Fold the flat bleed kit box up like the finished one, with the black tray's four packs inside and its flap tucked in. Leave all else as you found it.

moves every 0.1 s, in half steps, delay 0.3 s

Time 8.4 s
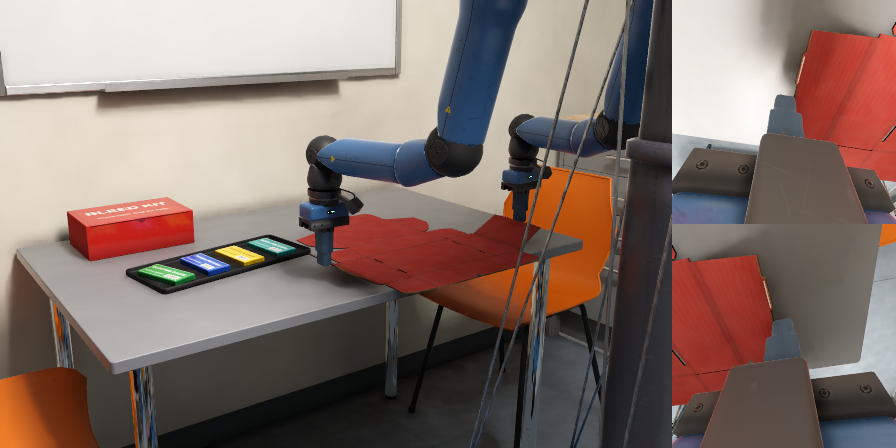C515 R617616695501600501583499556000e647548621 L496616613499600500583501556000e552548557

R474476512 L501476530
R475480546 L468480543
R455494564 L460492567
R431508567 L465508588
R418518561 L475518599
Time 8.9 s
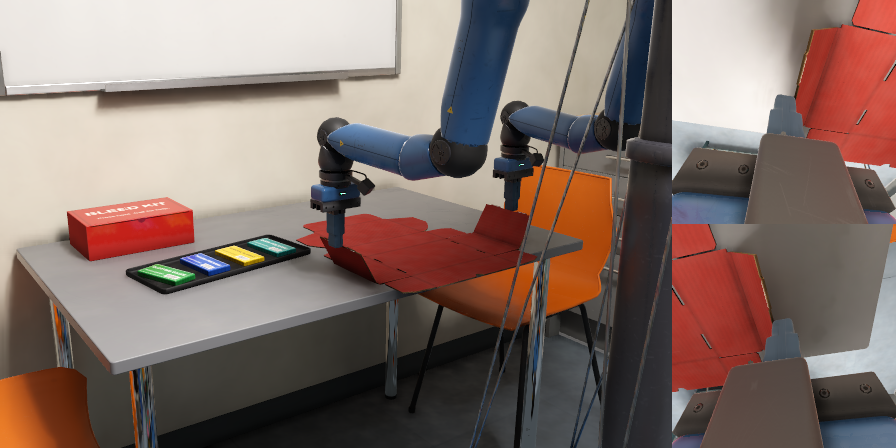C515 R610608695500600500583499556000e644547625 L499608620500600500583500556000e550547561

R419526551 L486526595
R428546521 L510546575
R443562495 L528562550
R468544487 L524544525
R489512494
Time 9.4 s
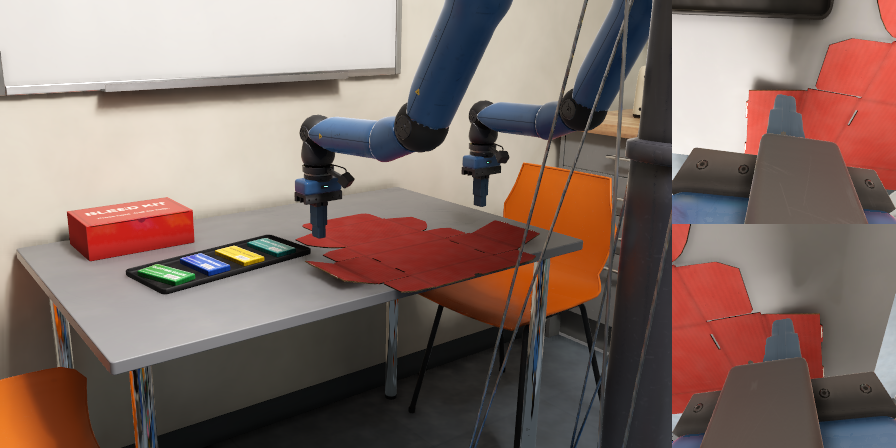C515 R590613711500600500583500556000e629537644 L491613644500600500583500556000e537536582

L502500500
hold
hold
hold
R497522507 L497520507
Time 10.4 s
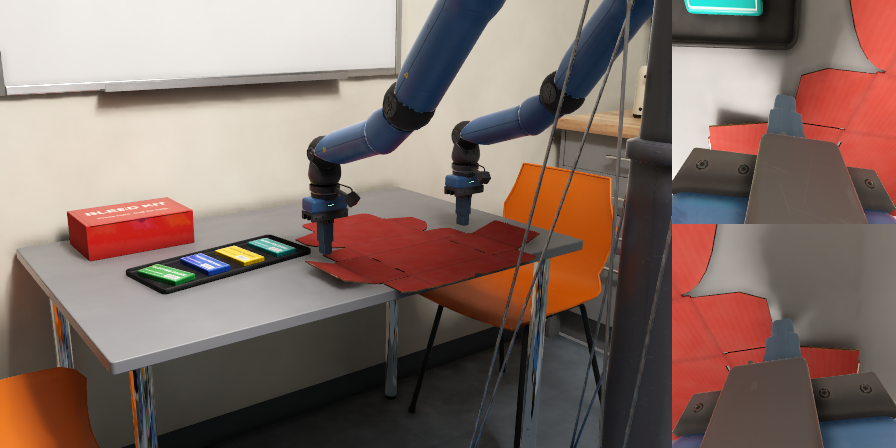C515 R584626710500600500583500556000e622530652 L494626650500600500583500556000e533529592

R489504492 L511502506
R493502495 L505498505
R493498495 L505494503
R493494495 L505490503
R493486495 L507486503
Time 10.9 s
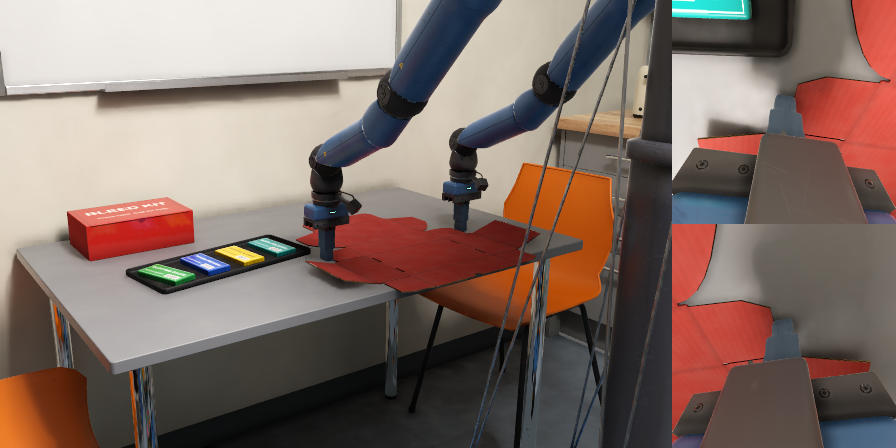C515 R583628710501600500583499556000e621529653 L495628651499600500583500556000e533528593

R493478495 L509478505
R491470491 L513470506
R486464490 L515464508
R480460487 L520460511
R480464487 L520464511
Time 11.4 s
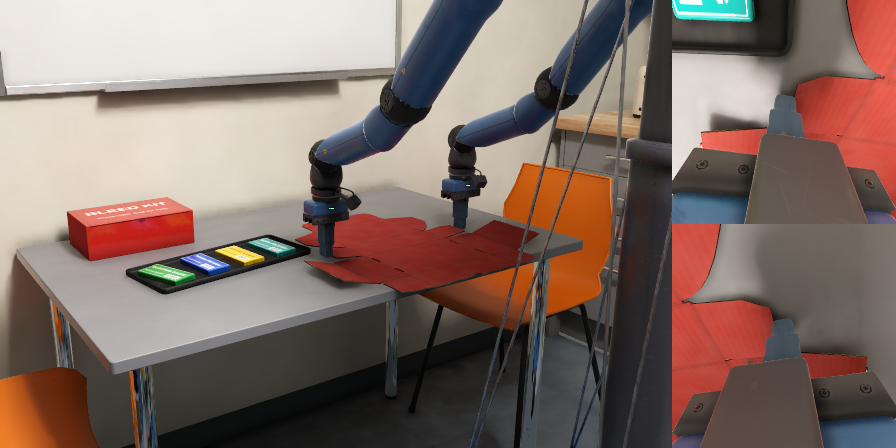C515 R582625709501600501583499556000e623532649 L495625651499600500583501556000e535531590

R504490501 L495490497
R529514516 L473514482
R525512516 L473514484
hold
hold
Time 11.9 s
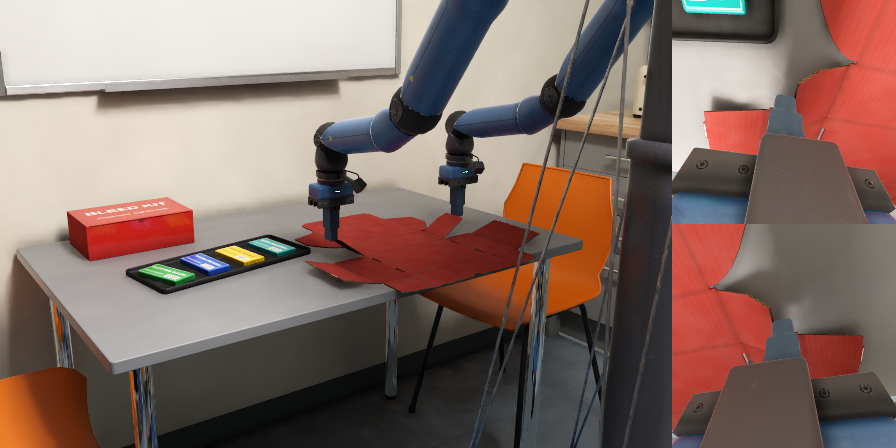C515 R582619709500600500583499556000e625534647 L496618651500600500583500556000e536533587

hold
R500500500
hold
R500516500 L500516500
R498546500 L500546502
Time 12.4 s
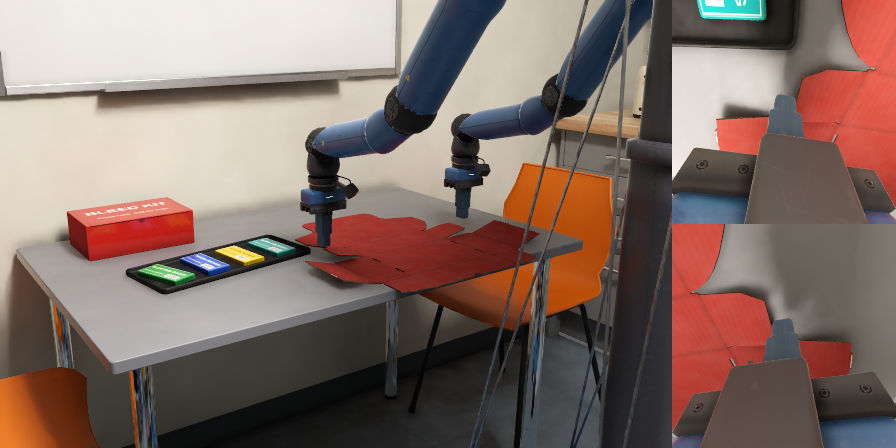C515 R584619710500600500583500556000e625534648 L494619650500600500583500556000e536533587

R494548499 L505548503
R489520496 L509522507
R486490490 L514490510
R484464486 L518464509
R479452481 L526452512
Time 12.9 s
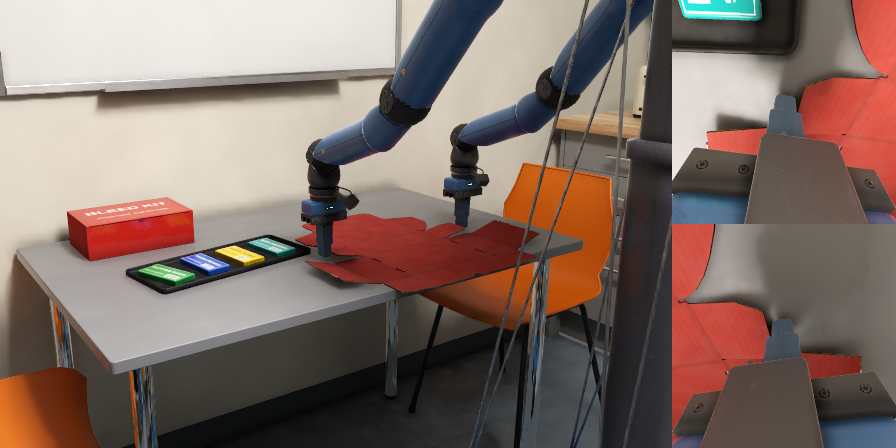C515 R583627710500600500583500556000e622529652 L495627650500600500583500556000e533529592

R470452476 L533452517
R462460474 L538460524
R455468470 L545468530
R450480465500500502500 L552480533502500500500
R448492463507500505500 L554490532509500505500
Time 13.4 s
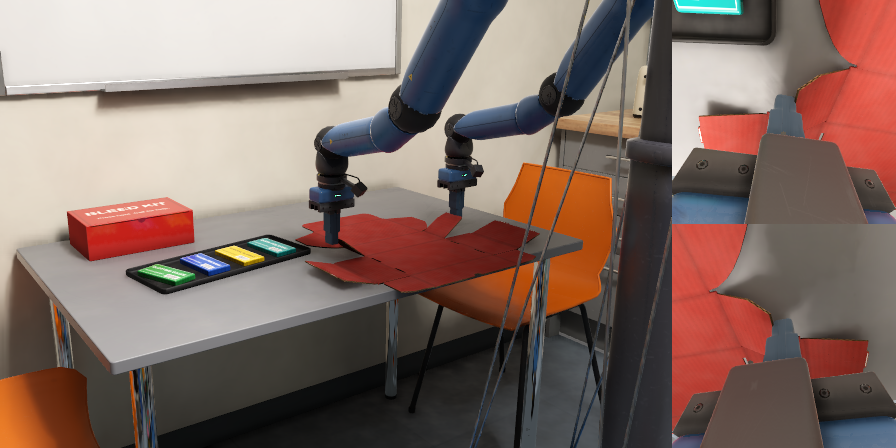C515 R577617706500600501583499556000e623534645 L500617654499600500583500556000e539534588

R450502461511500508500 L555500530511500506500
R452510463514500510500 L553510530513500508500
R457520468511500508500 L549520529513500508500
R459532472511500508500 L542534526513500508500
R464544479509500507500 L532544523511500506500
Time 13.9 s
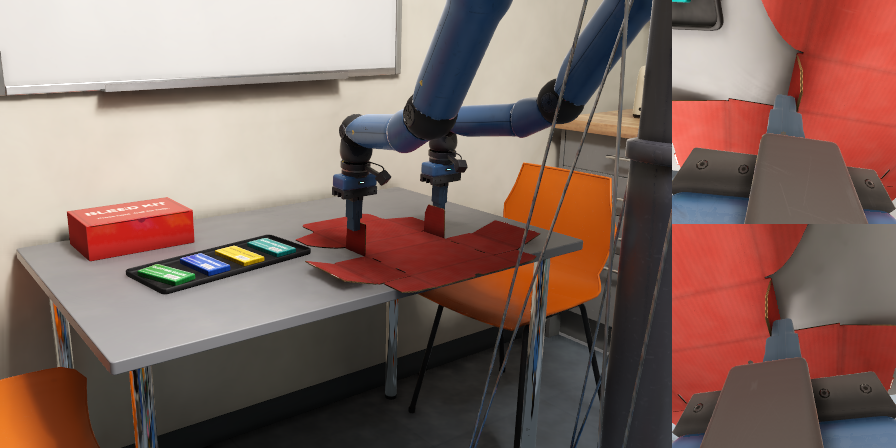C515 R564614697496600507583500556000e621537637 L514614663496600506583500556000e547537587

R476550486505500503500 L523550517
R487542492 L514542510
R495524495 L507524503
R499492496498500500500 L504486501497500496500
R499460494493500497500 L506440501493500493500
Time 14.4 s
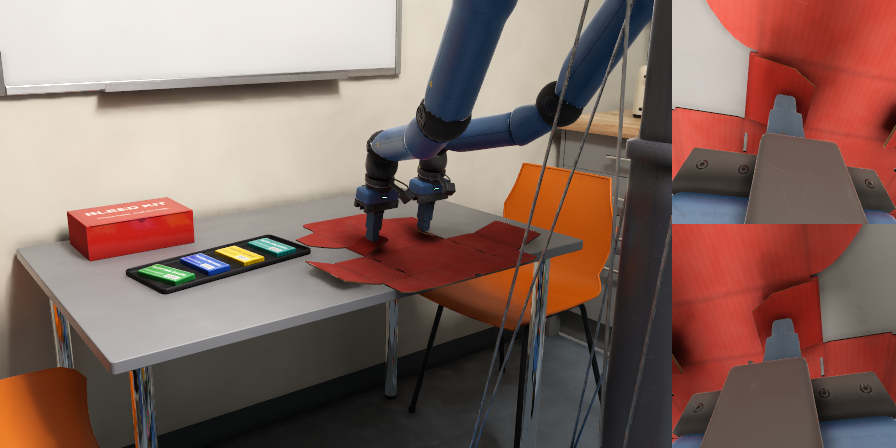C515 R555624691491599515583499556000e617536635 L523624669490598514583500556000e551536590

R497434494493500495510 L513418490493500495500
R500428490491500495507 L528434459495500497500
R505448479493500497522 L542462433
R510480470495500497500 L552486415500500502500
R515506463495500497535 L554502407503500504500
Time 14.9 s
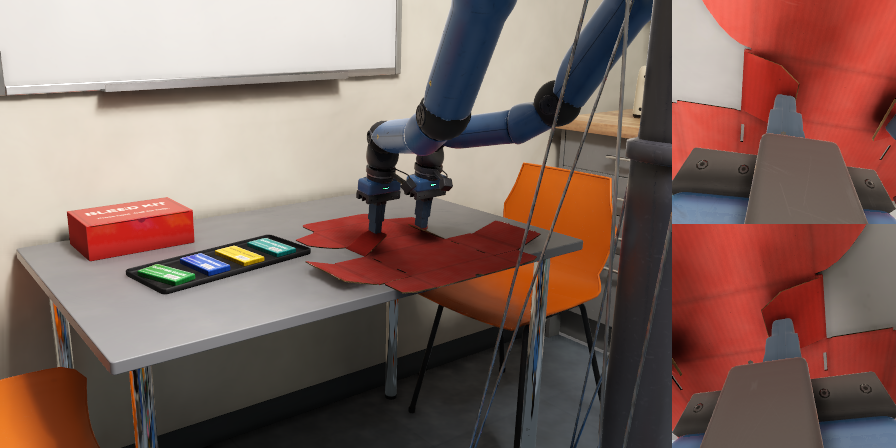C515 R554616689493599511583500556000e619537634 L526614667493599511583500556000e553540584

R513514464 L556508404502500502500
R513518464498500498540 L556508406502500502500
R513518464498500498540 L555508409505500503500
R515518463498500498540 L555508409
R515516463498500500531 L557508408504500501500
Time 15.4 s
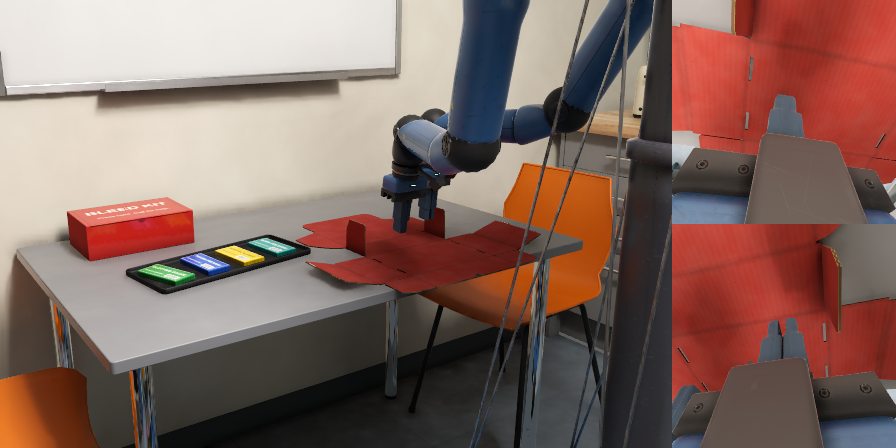C515 R557613681495600507583500556021e623541628 L540611644492599513583500556000e562549556

R515516463498500498533 L557512410505500503500
R513516464 L560518414505500503500
R510514472 L563530426507500503500
R504506487498498500500 L570546441507500503500
L554542459507500503500
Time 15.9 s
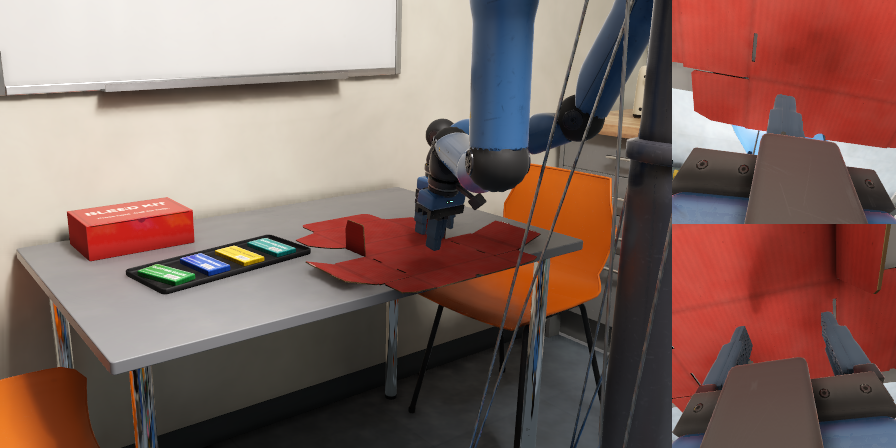C515 R561618671497600505583500556090e628544623 L556614620488598517583500556000e564548528

L526522482
hold
hold
hold
R497530490 L500530500507500505500
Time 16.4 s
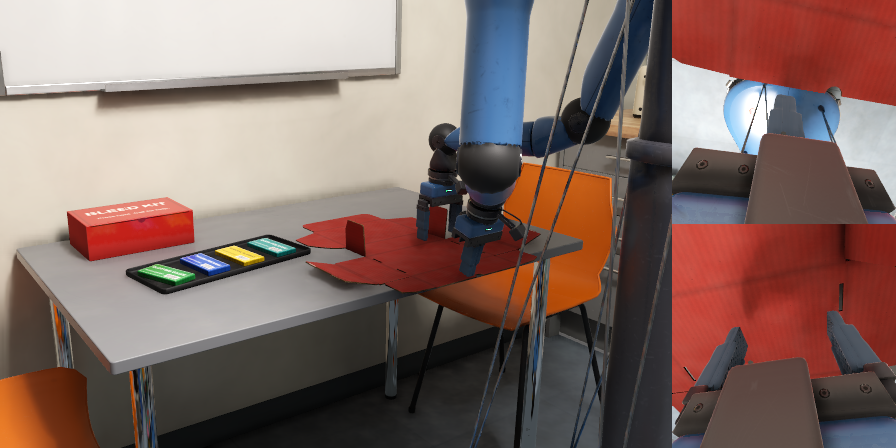C515 R562619668497600504583500556090e629544622 L569622608485596522583500556000e558546520

R491556483 L498558502516500512500
R494550487 L493556507520500513500
R497532496 L490540516518500511500
R500520498 L490520516511500506500
L492502513
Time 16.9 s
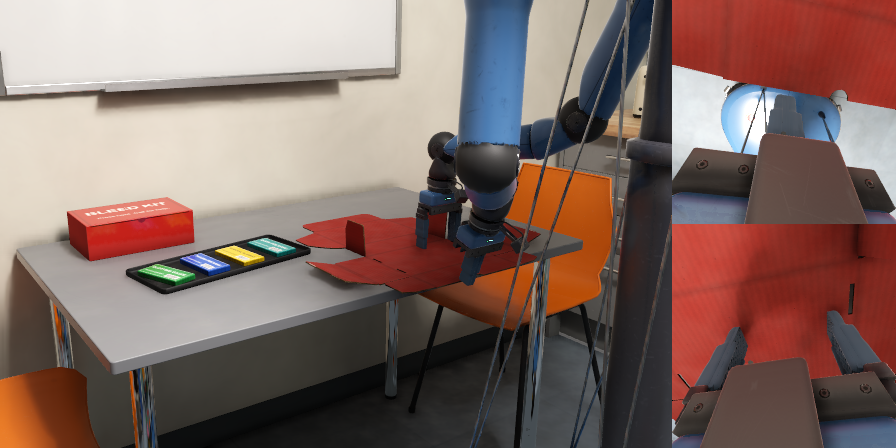C515 R561627666497600504583500556090e626543623 L569630609480594529583500556000e557546521

L493486509
L497474505
R502522498 L495460509
L492452513
L483448523498500498500
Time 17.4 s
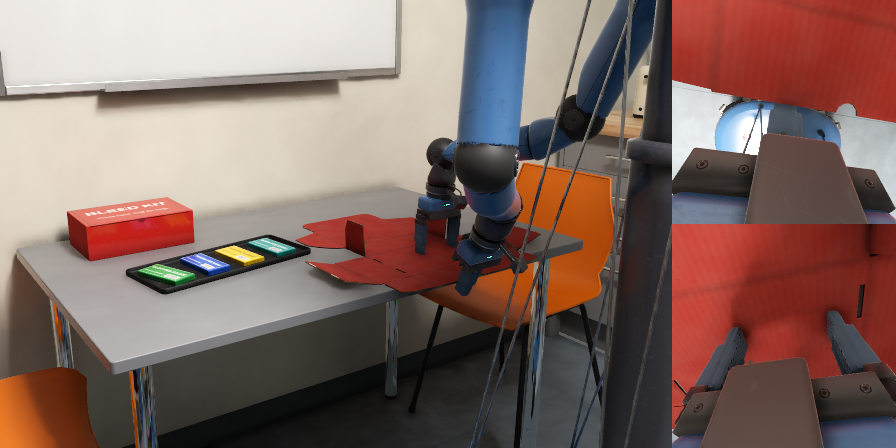C515 R561627666497600504583500556090e626543623 L567632611476590535583500556000e557546522

L474446530
L464452542498500498500
L457462547495500497500
L455472547
L454482543498500498500
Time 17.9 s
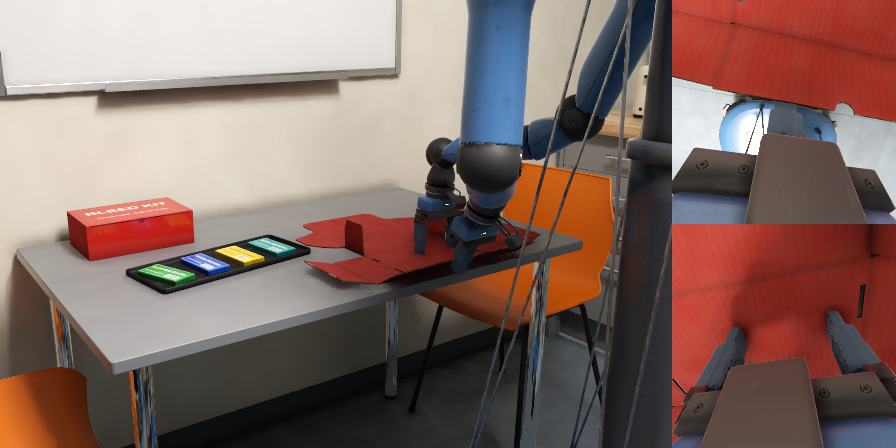C515 R560627666497600504583500556089e625543623 L563619615477591534583500556000e560546521

L458494545
L463504548498500500500
L467516550
L472524545
L477530536
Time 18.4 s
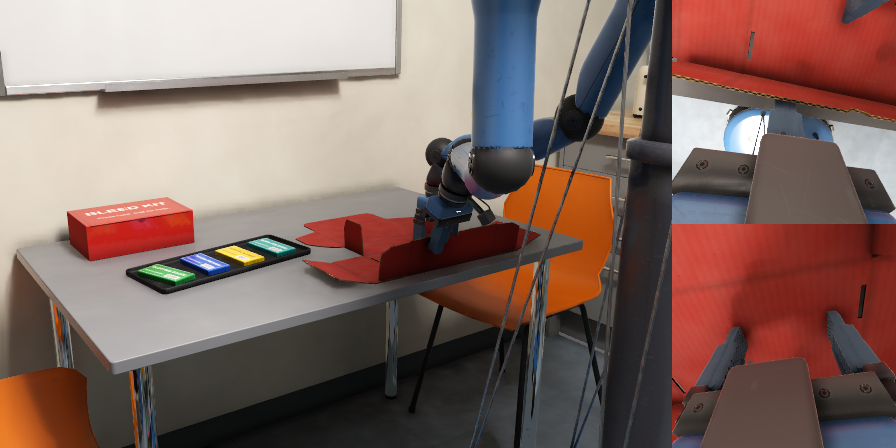C515 R560627666497600505583500556089e625543623 L552615626479593531583500556000e565548531

L482532527
L490522516
L496510503
L506486475
L515464441
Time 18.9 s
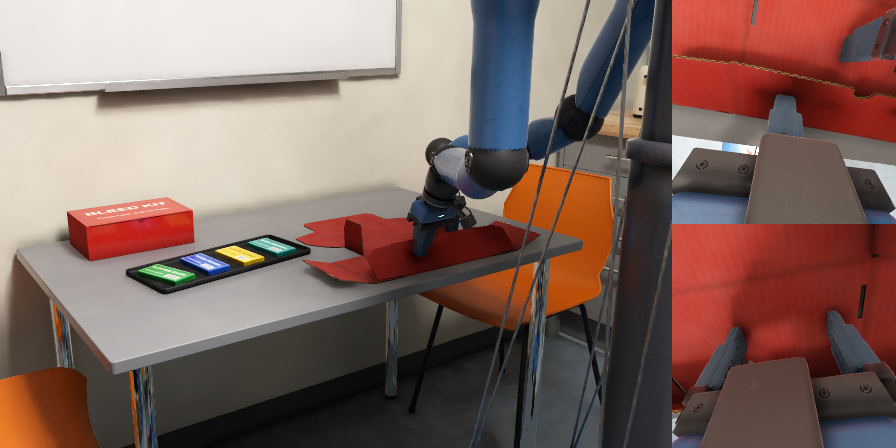C515 R560627666497600505583500556089e625543623 L547620635479593531583500556000e565549539

L512472417502500498500
L498492409507500495500
L474510423513500490500
L455518442520498485500
L449520457522498483500
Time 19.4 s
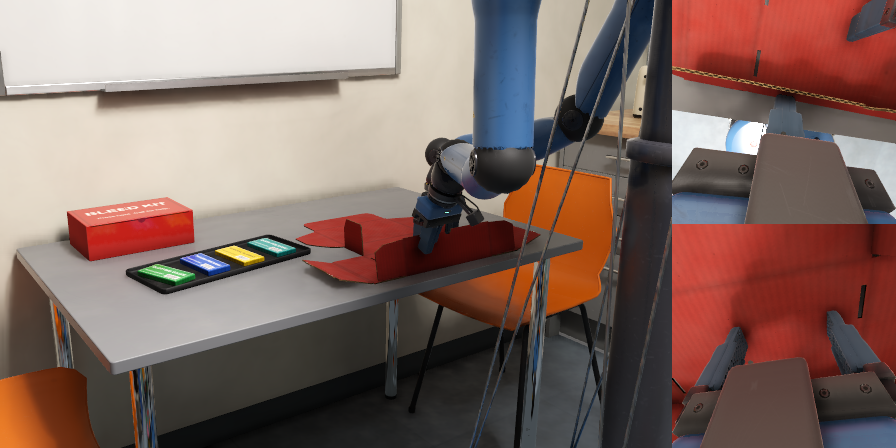C515 R560627666497600504583500556089e625543623 L549615621480592533583498556000e567546521

L448516465520498485500
L450510475518498487500
L453498507506502487500
L457488539494504487500
L468484557486506486500
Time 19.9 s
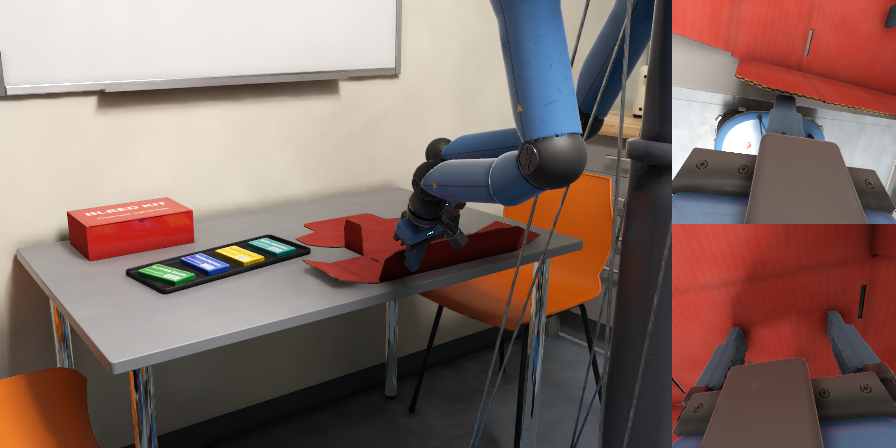C515 R560627666497600505583500556089e625543623 L537619607492587549580476555000e586542516

L481484564483506484500
L500486567485508482500
L518486566485508484500
L537488557478508489500
L549490545473508494500
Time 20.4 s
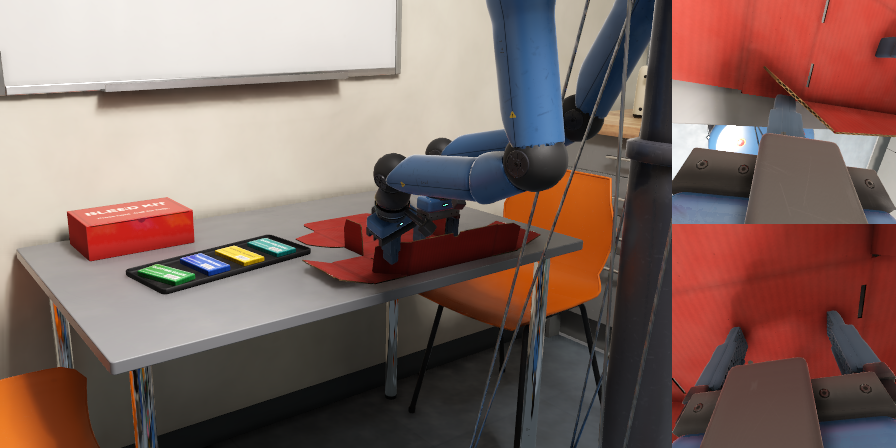C515 R560627666497600504583500556089e625543623 L529616618506590543579469553000e573548533

L561494529471506498500
L567502514470506503500
L568514496470506503500
L560520485474504502500
L537514488484502500500
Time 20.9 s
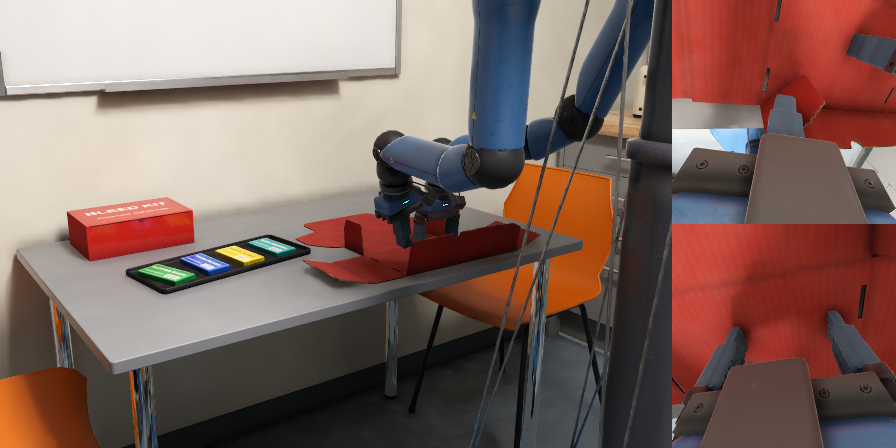C515 R560627666497600504583500556089e625543623 L542613629514597520580476555000e564549546

L506506501496500501500
L474500528502500502500
L450500554503500506500
L439500566503498508500
R508514499 L442500568503498510515
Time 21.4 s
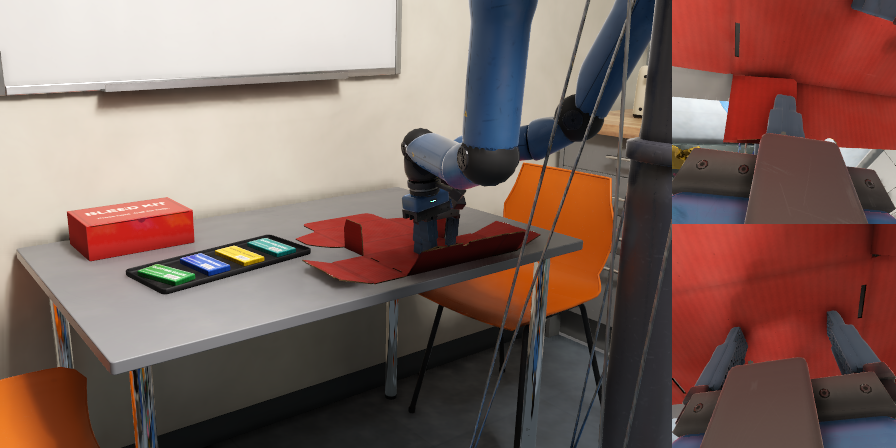C515 R560627666497600504583500556089e625543623 L551616628512599505582487556000e563549550

R519484505 L464500566500500514500
R534446513500498500488 L489498562496500517530
R547424517503500506500 L506498550496500515500
R564428508505500509471 L511500531497500509533
R575438503506500513500 L513504516499500504500
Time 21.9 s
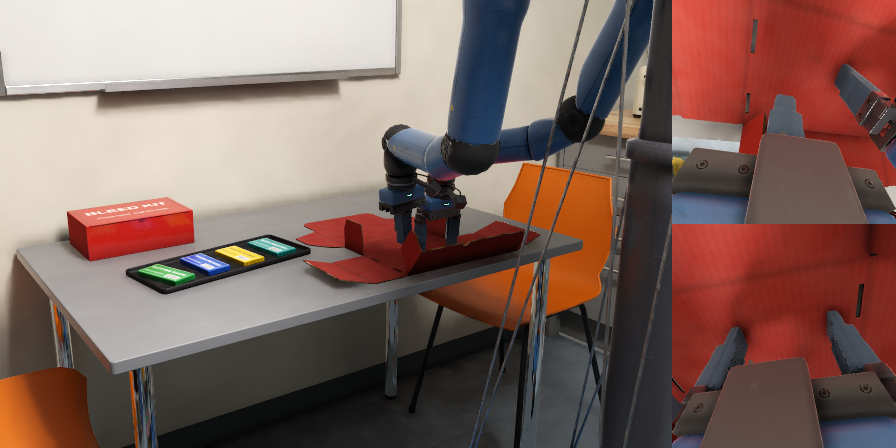C515 R563625667498600504583500556090e630545621 L538616646503600507583494556005e558546567

R579446498506500515460 L514506510500500502519
R580454494506502515464 L513508508
R581460490506502515463 L514508510500500500517
R583476475508502515500 L514508510
R581492459510502515478 L516508510500500500517
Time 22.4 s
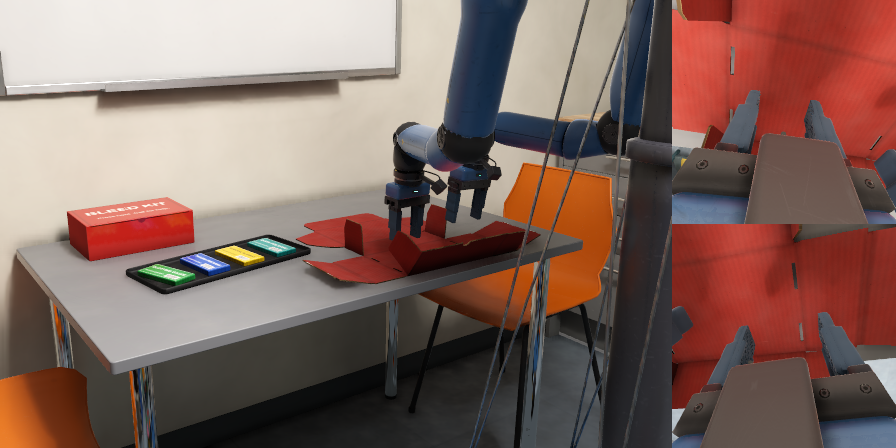C515 R581607669486599509582507556057e650549608 L541617653497600504583500556060e559545573

R577506446510502515500 L515506508
R572514440510502515486 L513506506
R570516439510502513500 L507504505
R564516444508502513500 L502502502
R539510466 L500500500
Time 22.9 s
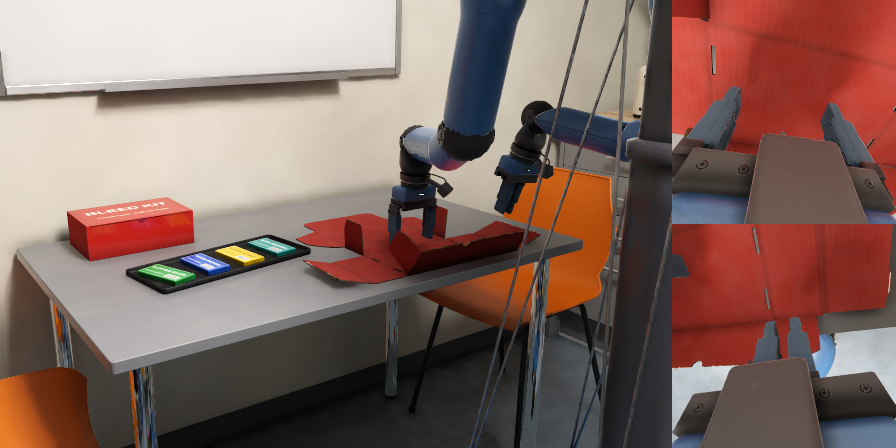C515 R603604659472595517582514555007e670545583 L545619655497600504583500556091e560544576

R513504490502500502500
hold
hold
hold
hold
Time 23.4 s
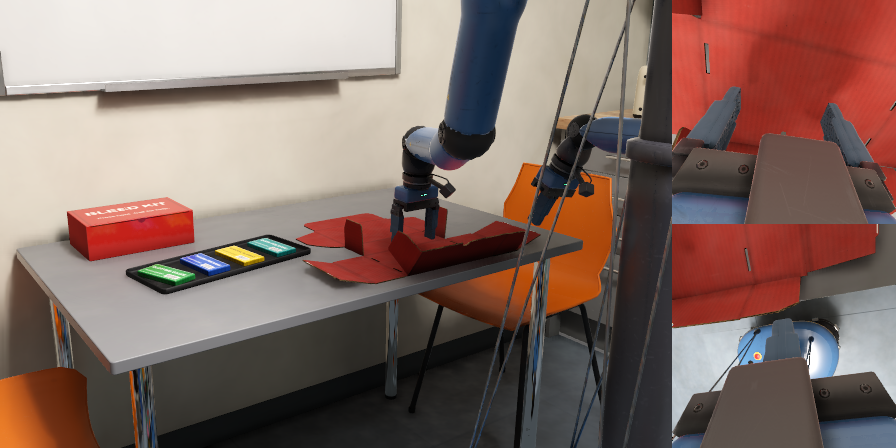C515 R614606650465591522581517556000e675540570 L546619656497600504583500556091e560544576

hold
R502500498
hold
hold
hold
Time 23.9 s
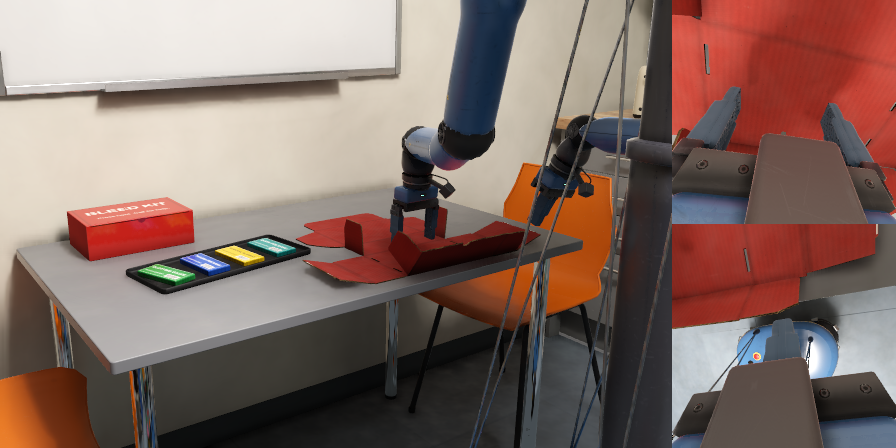C515 R614606650466591522581517556000e675540570 L546619656497600504583500556091e560544576

R491544505503504510500 L501530506500502500500
R481584511505508519500 L502558512500506500500
R480578517505508519500 L502552510
R480546525502504514500 L501532504
R476508538495500507500 L498520498
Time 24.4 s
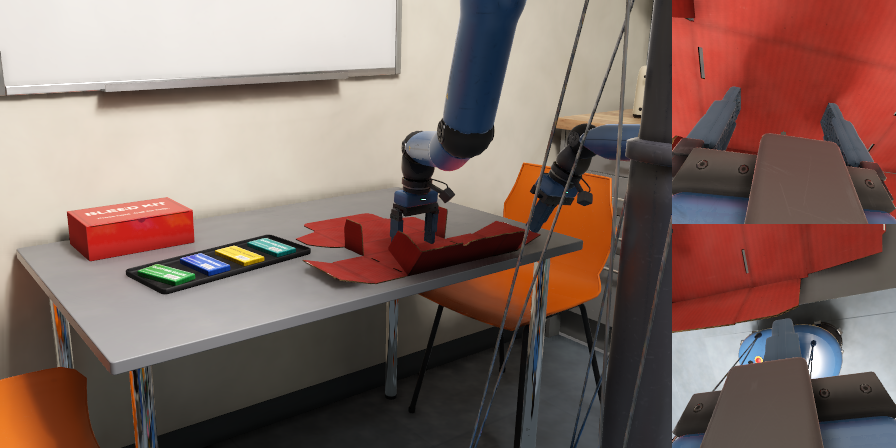C515 R612616651460588524582522554000e674540570 L546626657497600504584500554091e559542580

R469480549488498498500
R460472555483496495500
R451476550479494493500
R441480535477492493500
R434482516479492493500
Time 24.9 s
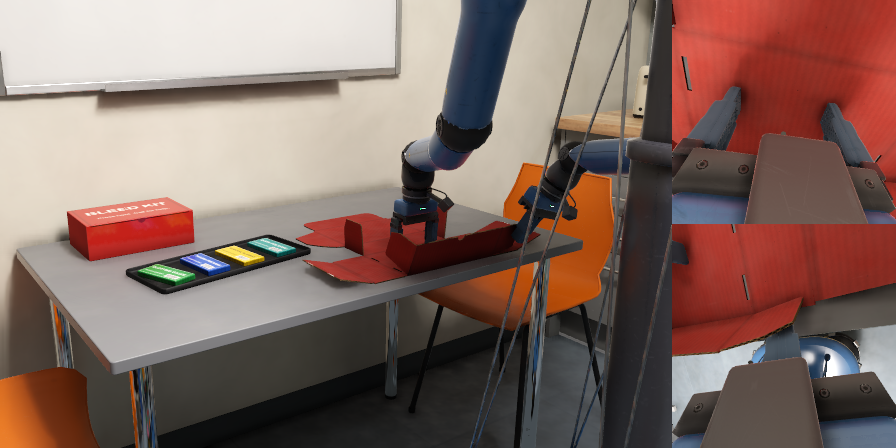C515 R604618661456588519581529552000e666546582 L546628658497600504584500554090e559541582

R432484494480492487500
R436488476481492479500
R445496458486494474500
R457502446490494471500 L500520498
R474514435490494471500
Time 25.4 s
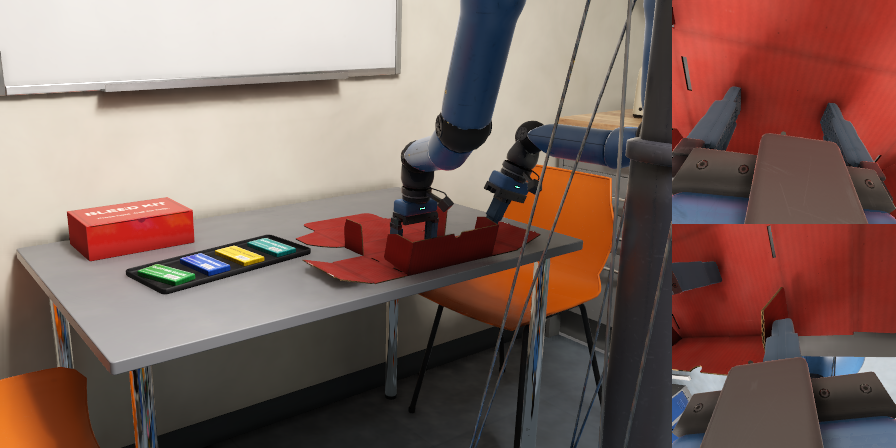C515 R588613662467594498581529552000e656549601 L546628658497600504584500554090e559541582

R486522437490496475500
R496518462494498485500
R497500494497496496500
R496462527502488502500
R492428552507476505510
